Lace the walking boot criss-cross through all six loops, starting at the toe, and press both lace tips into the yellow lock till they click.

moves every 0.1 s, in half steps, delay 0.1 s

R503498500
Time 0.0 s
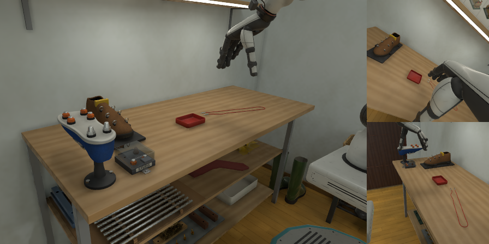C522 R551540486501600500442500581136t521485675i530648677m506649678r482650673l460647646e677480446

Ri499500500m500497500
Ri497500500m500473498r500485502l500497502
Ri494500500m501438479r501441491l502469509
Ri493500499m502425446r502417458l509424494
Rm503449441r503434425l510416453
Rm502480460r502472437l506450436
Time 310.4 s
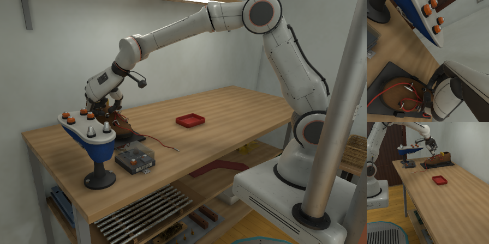C522 R429590483493586551412519457002t524550654i525584656m509562605r486557593l470555584e555494438

hold
hold
hold
hold
hold
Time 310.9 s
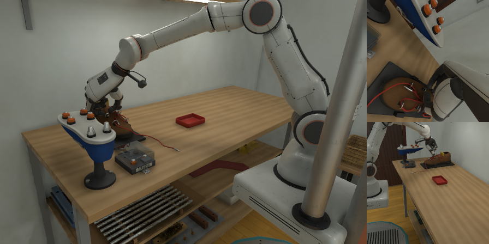C522 R429590483493586551412519457002t524550654i525584656m509562605r486557593l470555584e555494438

hold
R503492497
R503488494
R508484490499502501500
R512484486497502500500t500502500i500498500
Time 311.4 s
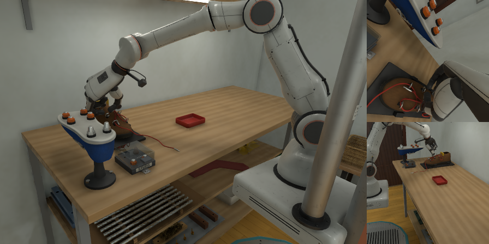C522 R430588482493586551412518457002t524550654i525584656m509562605r486557593l470555584e556494438

R519490483496504498500i500498499m500500499
R526500481493506498500i500498500m499500500
R529506484490506498500i500498500m500500499
R527510489490508498500i500499500m500500501
R527512491493508498500t500502499i500498499m500500499r500500499
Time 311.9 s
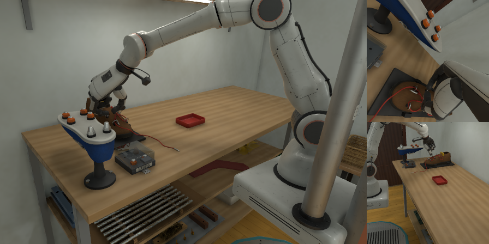C522 R436589477497589545410517461000t524552654i526582657m509561605r486557593l470555584e560491436

R523510493494504497500t500500501i500500501m500500501r500500501
R517508495496504498500i500500501r500500501
R511506498t500499500
hold
R504496499499500499500
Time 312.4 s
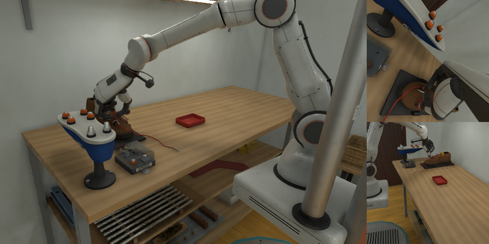C522 R440591476499590543409517463000t524552654i526582657m509561605r486557594l470555584e562490436

Ri500500499
R503498500
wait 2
R501500501
R500502503499500501500
R501506504
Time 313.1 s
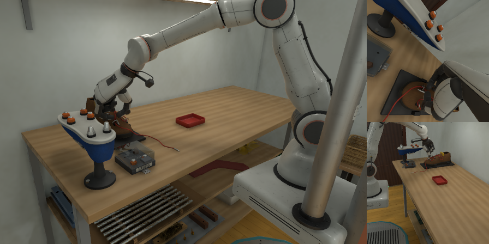C522 R440592476500591542409517463000t524552654i526582656m509561605r486557594l470555584e562491436

R501508507
R501510507
R503508506
R503506503
hold
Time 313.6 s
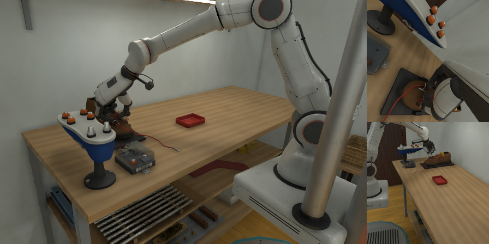C522 R439595478500591541409516463000t524552654i526582656m509561605r486557594l470555584e560491437

hold
hold
R501500501t500502501i500498501
Rt500504501i500496501
Rt500505500i500496501
R504500502t500505500i500495501
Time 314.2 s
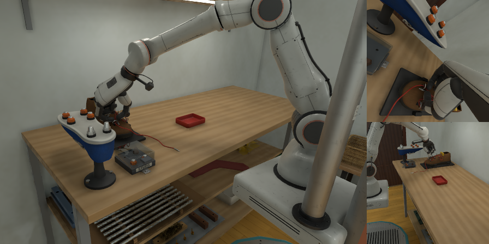C522 R439594477499591541409516463000t524554655i526579656m509561605r486557594l470555584e560491437

Rt500504500i500495500
Rt500499500i500499500
Rt501503498i501496498m500500499r500500498l501501499
R504500502t501505497i501495497m500500495r500500496l501501496
R506496500i501495498r500500496
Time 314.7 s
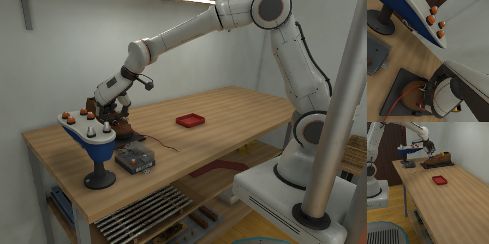C522 R439594477499591541409516463000t524557655i526577657m509561605r486557593l470556584e560491437

R504492499m500500495r500500496l501501496
R504486496t500503499i500497499m500500495r500500496l500501497
R503484494r500500496l500501497
R503486494m500501497r499501497
R504490496r499502498
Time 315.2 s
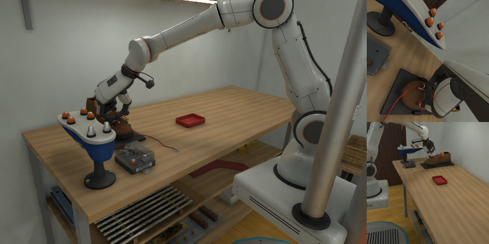C522 R440592477499591541409516463000t524557655i526576657m510562596r486557586l470557577e562491436

R503492497m499500500r500501500
hold
R503496500m500500501l501500501
hold
hold
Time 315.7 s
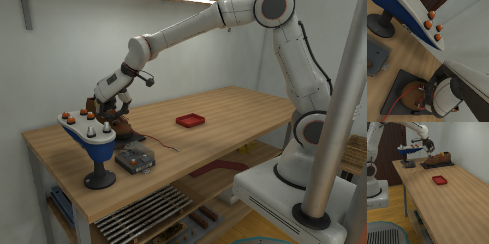C522 R440591476499591541409516463000t524557655i526576657m509562596r486558586l470557578e562490436

hold
R503498500497498503500
R504498504493494504500
R505498509488488508500
R505498512484484512500
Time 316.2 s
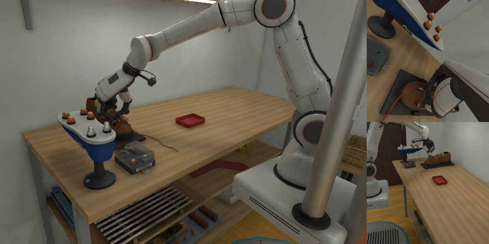C522 R440591477495593537410512458000t524557655i526576657m509562596r486558586l470557578e563490438

R506498513482482513500
R506500513482482513500m500500499r499501499l500500499
R504504513484486512500t501503498i501496498m500500498r499501498
R501506510488490508500t501504498m500501497r500501497l500500498
R501508504r500501497l500501498
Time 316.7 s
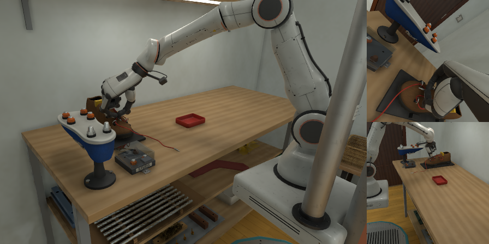C522 R440592479481596522417496445000t525557655i527576657m509563594r486559584l469558576e563491443

R503508503499498501500t500504498m500501498
R501504501t500503498
R501502501i500498499
Rt500500499i500500499m500500503r500499502l501499502
Rt500496500i499504500m500498506l500500504
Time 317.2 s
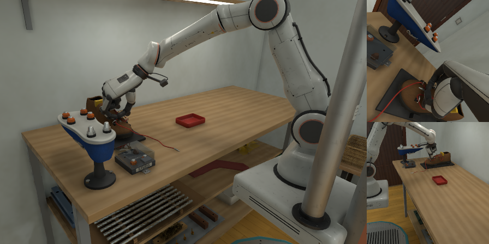C522 R440594480480596521417495444000t524557654i526576657m509563593r486559583l469558576e562492444

Rt500493500i499507500m499499511r500498509l500499505
Ri499506500l500499505
Rm500500506r500499506
Rm500500503r500500503l501500502
Rl501500502
Rl501499501
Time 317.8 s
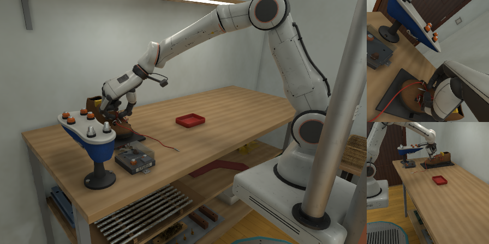C522 R440594480480596521417495444001t524550654i525584657m509562605r486557593l469557583e562492444

R506488497l500499501
R510480496l500499501
R509482498
hold
hold
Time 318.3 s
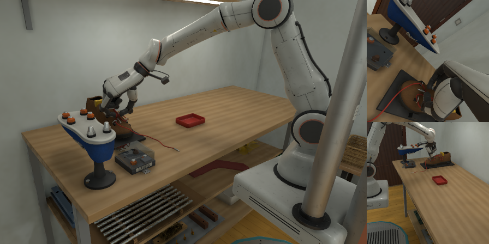C522 R441591480480596521417495444001t524550654i525584657m509562605r486557594l469556584e564491443

hold
R502500496504494499500t500502500i500498500
R503504492510486496500t500502499i500498499m500500499r500500499l501500499
R502508490513484496500t500501500i500498500m500500501r500500501l501500500
R502508493513486496500t500501499i500498499m500500499r500500499
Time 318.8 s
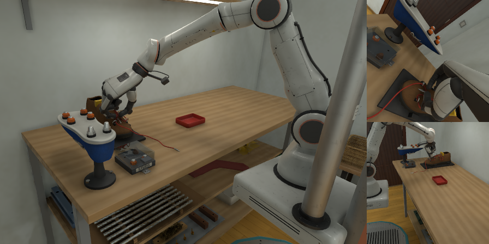C522 R440593478480595526422500437000t524551654i526582656m509562605r486557593l470556584e563492443

R501508499t500503499i500497498m500500496r500500496l500501497
R501508501t500500501i500499499m500501500r499500500l500500501
R498504504500500500500t500501500i500498500m500500499r500500499l500500499
R497500503t500499501i500501502m500500503r500500502l500500502
R498498504l501500501
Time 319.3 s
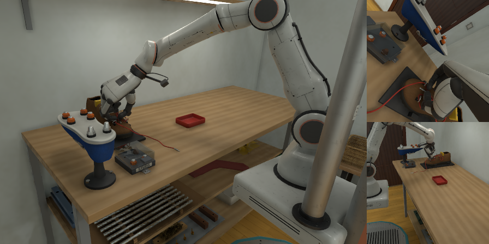C522 R440594479480594528424504435000t525553654i526579655m509561603r486557592l469556583e561492443

R498498504t500499501i499503502
Ri499503502
Ri499503502
Ri499504503
hold
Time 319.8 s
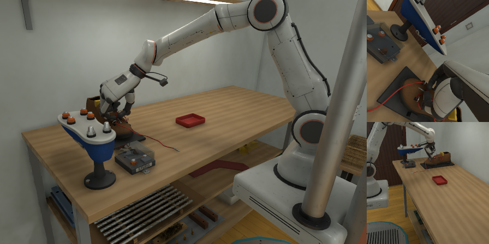C522 R439594479480594528424503435000t525552655i526580656m509562605r486557594l470556584e561493444

hold
R503498500
R504496499499502499500i499504503
R504496496496506496500i499504502
R506500495493512493500i499503501
R506504495495512491500
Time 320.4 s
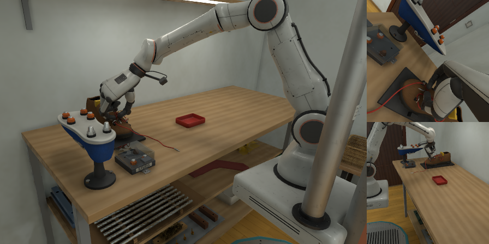C522 R440594478484595526421504438000t525552655i525584658m509562606r486557594l470556584e561493443

R506504497497508494500i499500500
R506506500499504499500
R504508502i500499500
hold
Ri500498500
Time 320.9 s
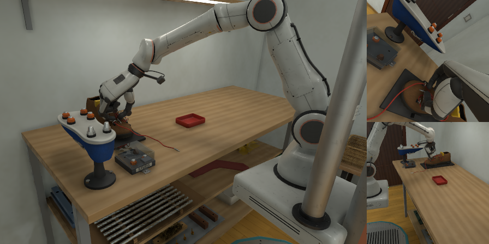C522 R440594478488596525419505441000t524552655i525583657m509562606r486557594l470556584e560493443

hold
Ri500498500
Ri500497500
R503500500
R504496499503498500500
R503494497507488505500i500498500
R503492497511478509500
R503494500509476510500i500500499
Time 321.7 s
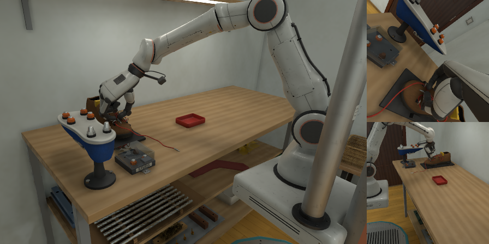C522 R440594478482594528424505435000t524552655i526581657m509562605r486557594l470556584e561492443

R503500500507482507500
R501504501504490504500i500501500
R500504500
hold
R503500500
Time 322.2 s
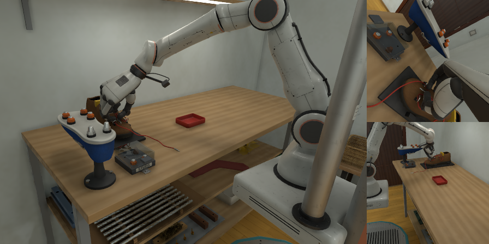C522 R440594478476593530430505429000t524552655i526581656m509562605r486557594l470556584e561492443

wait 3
R503502500t500503499i500498500
Rt500505499i500495500
Rt500505500
R501502501i500501500
Rt500503500i500502500
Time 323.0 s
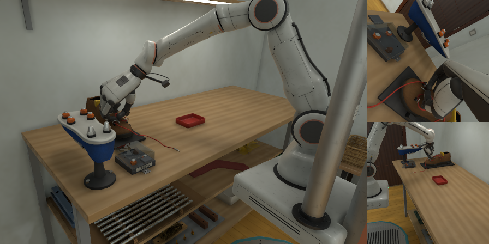C522 R439594478476593529430505429000t525556654i526579657m509562605r486557594l470556584e561492443

Rt500504500
hold
Rt500504500
Rt500500499i500499500
Rt500502498i500497499m500500497r500500497l500500498
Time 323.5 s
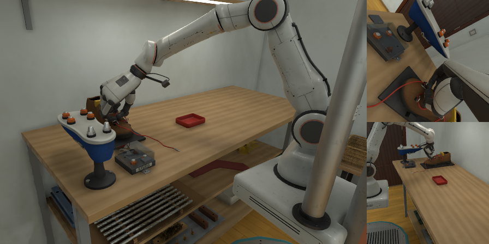C522 R440594478476593529430505429000t525560655i526580656m509562606r486557594l470556584e561492443

Rm500499495r500500496l500500496
Ri500497499r500500496
R503500500m500500495r500500496l501501496
R503498500m500500495r500500496l501501497
R503494500m500500496r500501496l501501497
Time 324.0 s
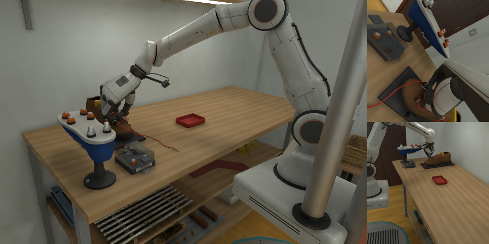C522 R439594478476593529430505429000t524559654i526579656m509561599r486557588l470557579e561492443

R504490499m500500496r500501496l500501497
R504484496
R506482495m500501497r499501497l500501498
R506482495
R504486496m500502498r500502498
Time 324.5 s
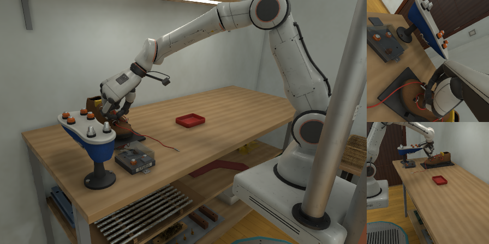C522 R440592477476593530430505429000t524559654i526579656m510562593r486558583l469558575e563491442

R503490497
hold
hold
hold
R500496503
R497492508
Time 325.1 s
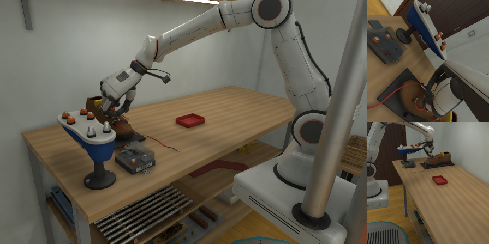C522 R440590477476593529430505429000t524559654i526579656m510564592r486560581l469559574e563491442

R489486515499500499500
R482480522494500497500
R480478529493502495500
R480480532490502495500
R479482533490502495500
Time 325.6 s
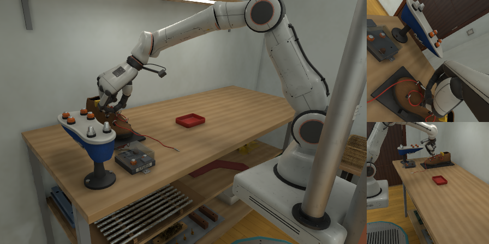C522 R436586482479594526430504429000t524559654i526579656m510564592r486560581l469559574e557496447

R479486530490502495500
R483492523492502497500
R488500519496502498500
R492504512
R495502507
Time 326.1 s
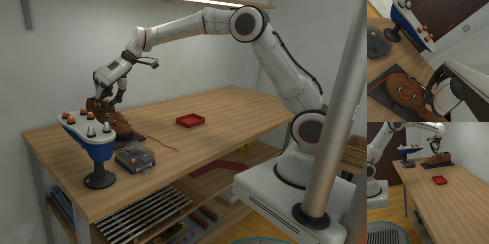C522 R431585489483597519429502430000t524559654i526579656m510564592r486560581l469559574e550502453

hold
R501498499
hold
hold
R500494506497502500500
